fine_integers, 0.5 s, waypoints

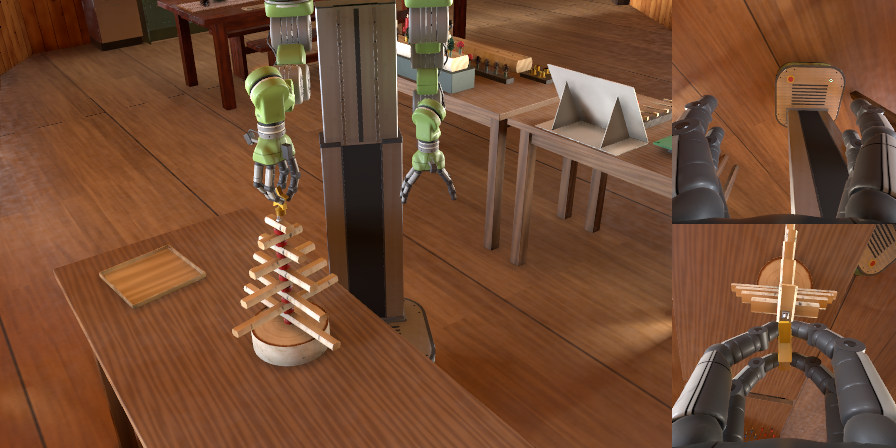R 671 -242 427, 0 0 -100, -72 70 0, 5, tips 19 -9 146, 18 12 146, -18 11 146, -18 -10 146. L 252 173 186, 0 0 -100, 0 -100 0, 126, tips 18 74 147, 18 -74 147, -18 -74 147, -18 74 147. Base. Camera 2102 -140 1131, -88 2 -48, 5 100 -6
67080,-24160,42699,-12222,28917,19,543,1860,-942,14572,1842,1201,14590,-1842,1111,14574,-1842,-1043,14558,25232,17257,18633,31410,0,-39,12610,1842,7401,14657,1842,-7408,14654,-1842,-7408,14653,-1842,7408,14653,0,0,0

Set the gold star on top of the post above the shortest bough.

66134,-24980,41533,-12529,28768,43,0,1839,1338,13284,1842,-2191,12595,-1842,-2199,12559,-1842,2134,12664,25212,17236,18644,31421,-1,-42,12610,1842,7401,14657,1842,-7410,14652,-1842,-7410,14652,-1842,7409,14652,13,6,2
